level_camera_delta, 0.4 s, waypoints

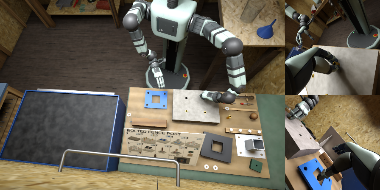R 38 1005 499, 15 79 -59, 20 -61 -76, 81, tips 13 -10 103, 18 89 104, 3 90 105, -11 90 102. L 328 1052 401, 1 100 1, 81 0 -59, 8, tips 12 -29 105, 20 -49 106, 5 -52 105, -8 -35 49. Base. Camera 1136, -8 92 39, 100 9 0

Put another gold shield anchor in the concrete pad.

R500500500t500500500r500500500 L499501500500500500503t500502500i500499500m500499500r500500500 B500500500
